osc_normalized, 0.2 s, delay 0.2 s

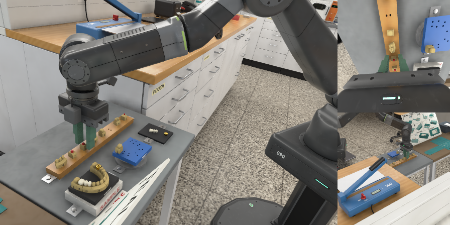R 692 -307 37, 0 0 -100, -51 86 0, 26. Camera 826 195 429, -53 -69 -49, -83 53 14

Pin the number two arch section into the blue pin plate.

[-0.002, 0.000, -0.003, 0.000, 0.000, 0.000, 1.00]
